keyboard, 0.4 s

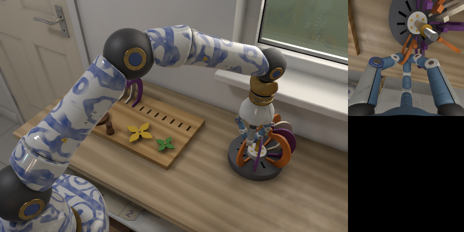R 199 664 620, -3 100 3, 66 4 -75, 6, tips 0 -14 147, 8 6 146, -7 7 145. Base. Camera 816, -1 68 73, 100 2 0

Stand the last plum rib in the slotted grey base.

> r14 z18 thumb 0 -6 0 index 9 4 0 middle -11 4 2
